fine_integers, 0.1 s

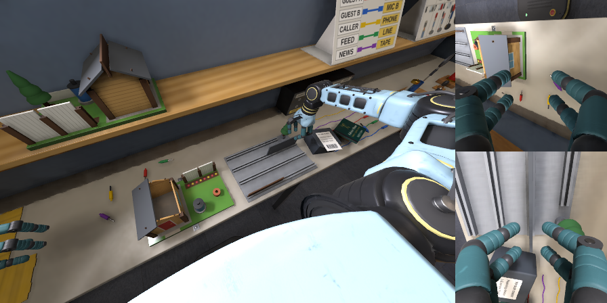R 413 -540 876, 0 0 -100, 100 0 0, 26, tips 18 -21 131, 19 21 131, -19 21 131, -19 -21 131. L 345 364 1002, 0 -50 -87, 0 87 -50, 49, tips 19 33 131, 19 -33 131, -19 -33 131, -19 33 131. Base. Head -26 54. Camera 118 -32 1412, 52 -26 -81, -44 -90 0
41319,-53972,87644,22219,22185,25,2617,1830,-2113,13062,1857,2125,13078,-1857,2097,13092,-1857,-2099,13110,34505,36427,100217,-35,-30335,8105,4949,1850,3299,13108,1857,-3270,13122,-1857,-3256,13101,-1857,3273,13111,0,0,0,-4560,9488

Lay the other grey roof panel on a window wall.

41314,-53980,87685,22227,22176,-3,2655,1827,-2170,13053,1857,2131,13077,-1857,2128,13109,-1857,-2102,13105,34483,36439,100221,-37,-30330,8123,4990,1840,3269,13109,1857,-3258,13125,-1857,-3256,13105,-1857,3290,13115,-4,9,0,-4555,9484
